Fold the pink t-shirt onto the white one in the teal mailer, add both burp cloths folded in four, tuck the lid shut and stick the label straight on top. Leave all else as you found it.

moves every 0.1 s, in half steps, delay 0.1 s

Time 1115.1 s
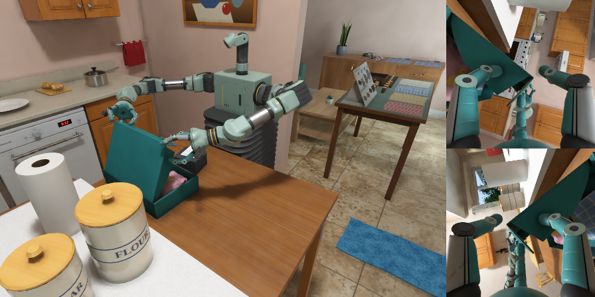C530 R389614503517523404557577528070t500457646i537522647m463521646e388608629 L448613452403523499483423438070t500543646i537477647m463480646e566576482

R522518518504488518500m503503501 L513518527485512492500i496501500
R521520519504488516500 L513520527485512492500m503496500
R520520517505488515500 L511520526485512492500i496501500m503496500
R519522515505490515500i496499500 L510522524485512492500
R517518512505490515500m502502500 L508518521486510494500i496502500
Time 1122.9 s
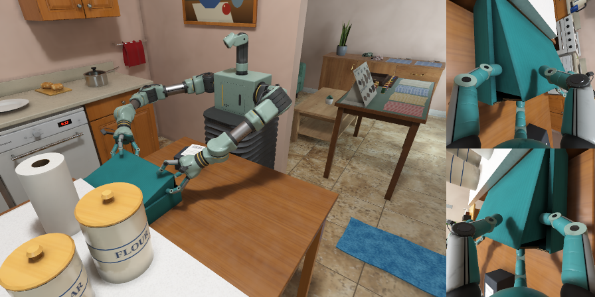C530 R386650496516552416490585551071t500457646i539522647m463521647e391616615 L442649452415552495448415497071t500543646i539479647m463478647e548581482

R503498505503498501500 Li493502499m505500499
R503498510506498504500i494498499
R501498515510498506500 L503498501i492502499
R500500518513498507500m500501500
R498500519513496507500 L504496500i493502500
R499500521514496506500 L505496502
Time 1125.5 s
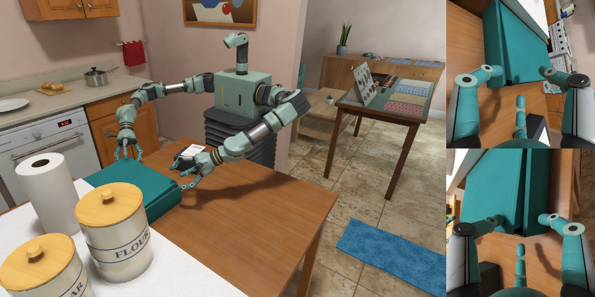C530 R386659505515564425482576562068t500458646i537521647m463522647e390614619 L455644452411545494455411497069t500543646i537479646m463479646e566584480

R504510503 L511484504
R502508504t500502500 L506486504
L504492503501500502500
Rt500501500
hold
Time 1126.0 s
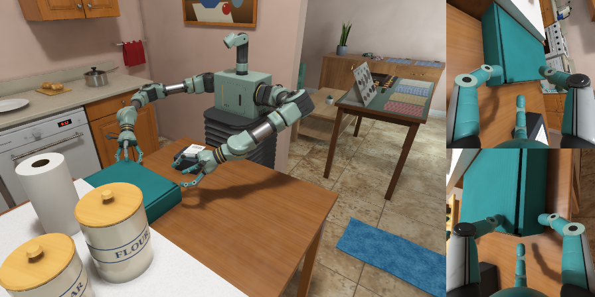C530 R386662505515564425482577562068t500458647i537521647m463522647e390615619 L457641452410543494457410497069t500543646i537479646m463479646e568584480

hold
R503498501t500501499 L497504504497500499500
L491510504
L486522507496500497500
L481528507494500496500
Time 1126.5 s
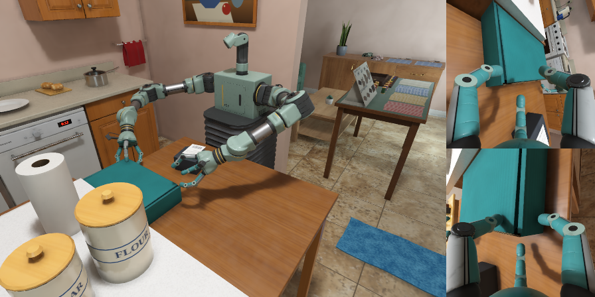C530 R386662505515564425483576562069t500457646i537521647m463522647e390615619 L456643452410543494457410498069t500543646i537479646m463479646e568585480

L481534507493500495500
Rt500501500 L483538506493500495500
L486540507
Rt500501501 L487542506496498497500
L491544504498500496500
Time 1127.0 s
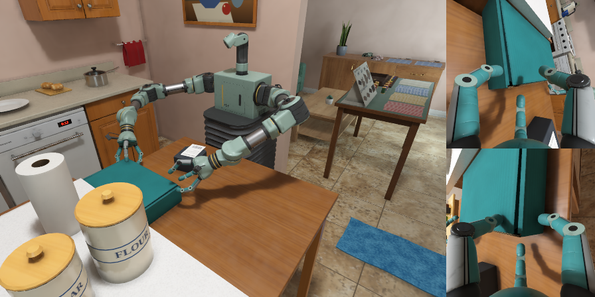C530 R386662505515564425483576562069t500457646i537521647m463522647e390615619 L452652453411546492454411502069t500543646i537479646m463479646e564591478

L493542504
L495542503
L497542504
L499538503
L499528503
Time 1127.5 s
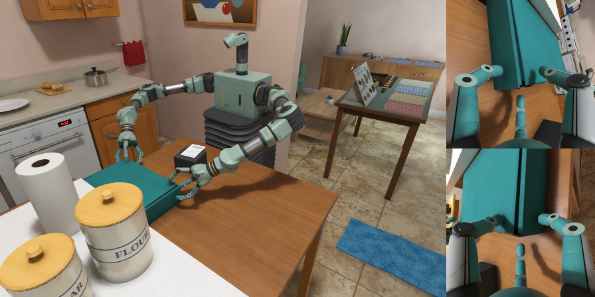C530 R386662505515564425483577562069t500458647i537521647m463522647e390615619 L451660454412547492453412502069t500543646i537479646m463479646e562597477

Rt500500499 L501516502
L501506502500498500500
hold
hold
Rt500500501
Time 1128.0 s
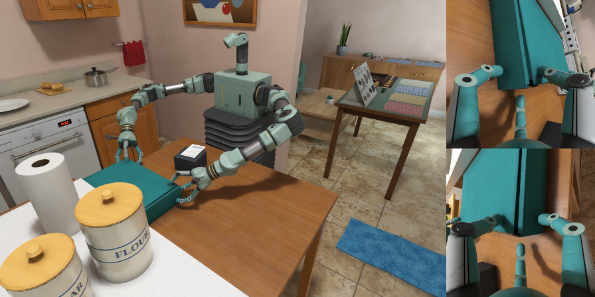C530 R386662505515564425483576562069t500457646i537521647m463522647e390615619 L451663454412547492453412502069t500543646i537479646m463479646e562601477

hold
R503498501
R503502501 L501502502
R503504501 L501504502
R501506502t500501500 L501506502
R501504502 L501504502
hold
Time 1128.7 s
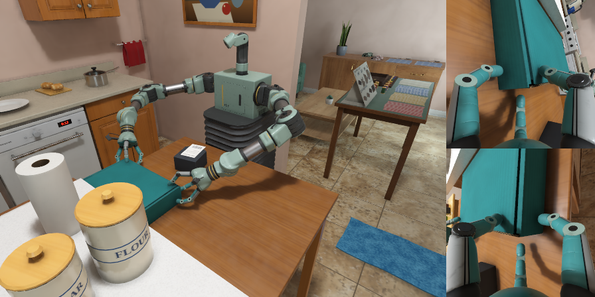C530 R386663505515564425483577562070t500456647i537521647m463522647e390616619 L451664454412547492453412502069t500544646i537479646m463479646e562602477

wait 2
R503500501 L501500502t500499501
R503502501 L501502502
R503504501t500502499 L501504502
R501504502 L501504502t500498500
hold
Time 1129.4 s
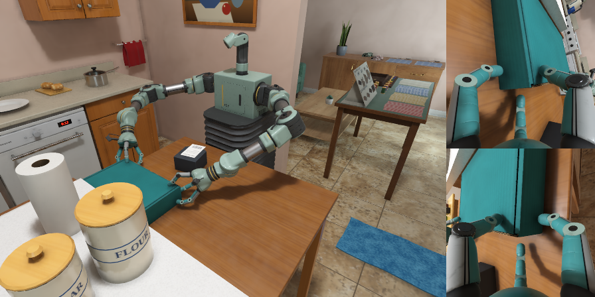C530 R386664505515564425482577562070t500457647i537521647m463522647e390616619 L451665454412547492453412502069t500544647i537479646m463479646e562603477

R501500502
Lt500498499
Rt500502500
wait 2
R504498503 L504498504
R505498506 L506498508
R509498509t500503500 L508498512
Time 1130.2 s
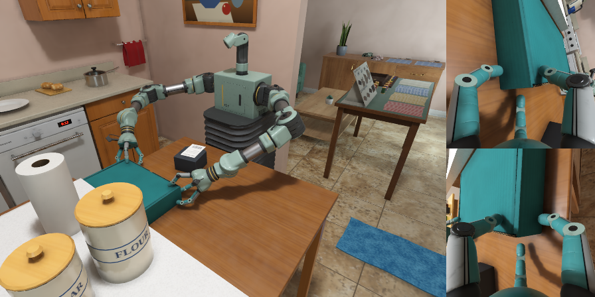C530 R386664505515564425482576562070t500457646i537521647m463522647e390617618 L451665454412547492453412502069t500543647i537479646m463479646e562603477

R512498514 L511498513
R513498516 L512498514
R513498516 L513498516
R513498516 L511498517t500498500
R514498515e498492510 L511498517
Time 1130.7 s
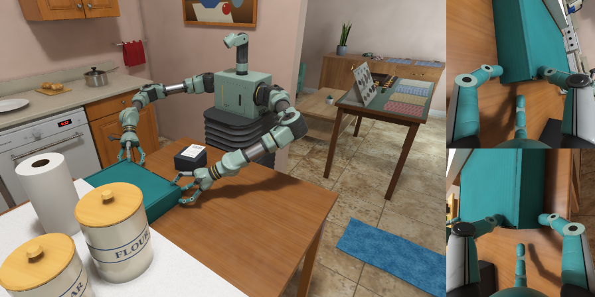C530 R388664507515564425483576562069t500457647i537521647m463522647e389616621 L453665456412547492453412502069t500543647i537479646m463479646e565604477

R513498516 L513498516
R514496515t500502500 L513496516
R513498516 L513498516
R513498516 L513498516
R513498516t500501500 L513498516
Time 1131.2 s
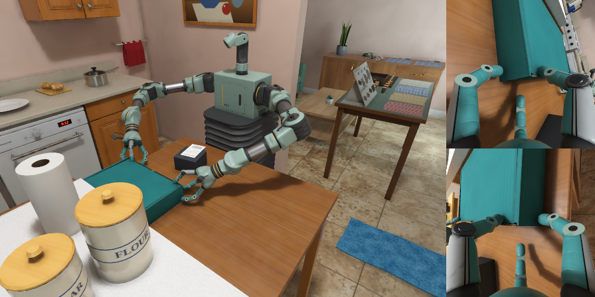C530 R390664510515564425482576562069t500458647i537521647m463522647e389615624 L455665459412547492453412502069t500543647i537479646m463479646e568605477

R513498516 L513498516
R513498516 L511498517
R513498516 L511498517
R511498513 L509498513
R510498511e500504500 L508498512e505508502
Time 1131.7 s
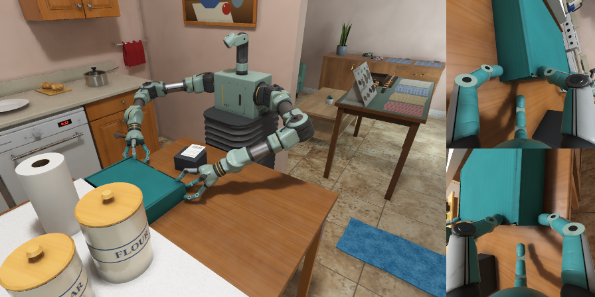C530 R393664513515564425483576562069t500457647i537521647m463522647e388614627 L457665462412547491453412502069t500543647i537479646m463479646e571606477

Re501504497 Lt500499499e504506498
hold
hold
Rt500501499 L502496504t500499500
hold
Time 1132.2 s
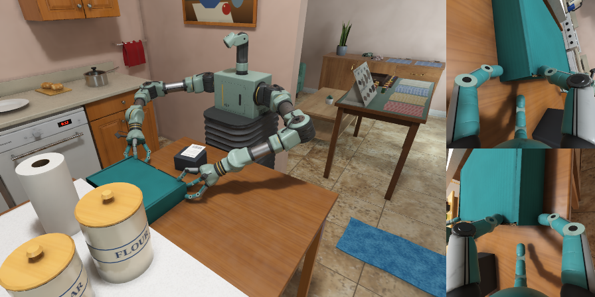C530 R393664514515564425483576562069t500457647i537521647m463522647e388614628 L458665463412547492453412502069t500543646i537479646m463479646e573608478

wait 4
Rt500502500
Re501502493 Le496504500
Le496510500
Re501502493 Le498512501
Le503516501
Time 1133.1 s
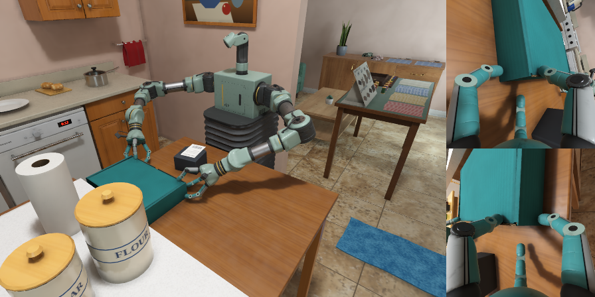C530 R393664514515564425483576562069t500457646i537521647m463522647e388614628 L458665463412547492453412502069t500543646i537479646m463479646e573608478

Le503516501
R502492504t500501501 L502494504e505522502
R502482504 L503484501497496499500e508522503
R501468506 L505474502496494497500e513514503
R502456508497502499500 L505464502497492495500t500501500e507496501
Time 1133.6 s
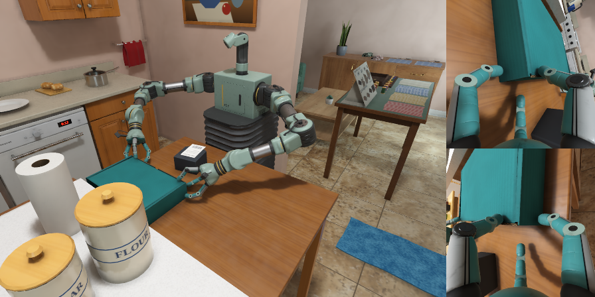C530 R393663514515564425483576562069t500458647i537521647m463522647e388614628 L458664463412547491453412502069t500542646i537479646m463479646e575612478

R503450514496504497500t500499500 L508456503497494490500e502476499
R503448519495506498500 L508448503498496487500e496454497
R504448522492508497500e496486515 L510446502499500485500e492436497
R507448523492510497500e496480529 L512446501500502482500e486426498
R509448522491510496500 L512448501502504481500e485424501
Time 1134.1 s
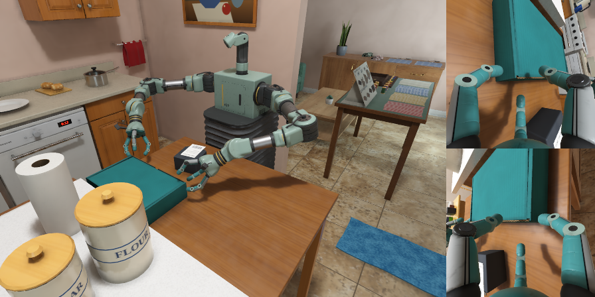C530 R394654517513562422486579560069t500457647i537521647m463522647e388610632 L460656462416553487446416501069t500543646i537479646m463479646e577607478

R511446521492512497500 L511446499504506480500e483436502
R513450521492512497500 L510448497505510484500
R514448520492512497500 L508452498508512485500
R516448519491512496500 L506458499508514489500
R517448516491512496500 L504464500509512491500
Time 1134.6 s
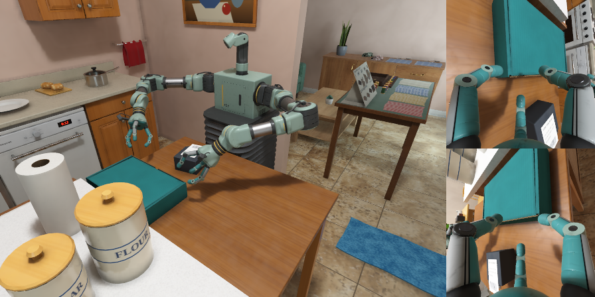C530 R395643521507557418492582556069t500457647i537521647m463522647e387606639 L462646461423564493436423502069t500543646i537479646m463479646e575595479

R518454513494510496500 L503470501507510496500
R516462510495508498500 L501476502506508499500
R513474507 L502486504504506500500
R507484505497502499500 L501492502
R504492503
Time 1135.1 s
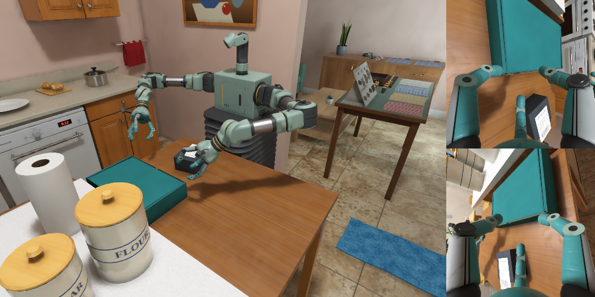C530 R398636523503553416497585553069t500457647i537521647m463522647e387604643 L462641462425566501434425503069t500543646i537479646m463479646e574594479

L501496502
hold
hold
B499500500
B491500500
B479500501
